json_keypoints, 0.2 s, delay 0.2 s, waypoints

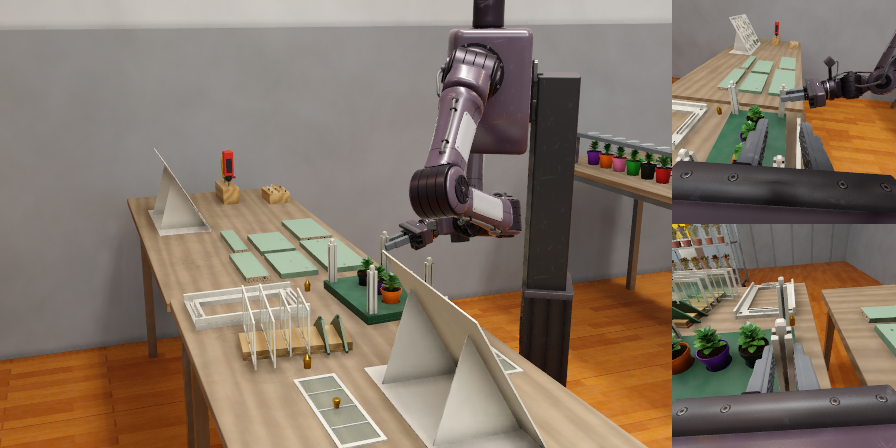R 321 -257 110, 78 57 -26, 59 -81 0, 19. L 152 -10 245, 56 -78 -27, -81 -58 0, 34. Base. Camera -29 1832 732, 22 -94 -26, -97 -23 -1
{"right": {"points": [227.0, -325.2, 141.1, 309.6, -241.4, 110.3, 332.5, -273.2, 110.3]}, "left": {"points": [84.1, 84.0, 276.9, 129.6, -25.7, 244.8, 173.7, 5.9, 245.0]}, "base": [0.0, 0.0, 0.000]}

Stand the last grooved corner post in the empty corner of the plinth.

{"right": {"points": [228.0, -325.7, 137.8, 315.6, -249.1, 107.1, 327.4, -265.2, 107.1]}, "left": {"points": [83.9, 84.4, 276.5, 129.3, -25.5, 245.1, 173.3, 6.1, 244.9]}, "base": [-0.4, 0.0, 0.001]}
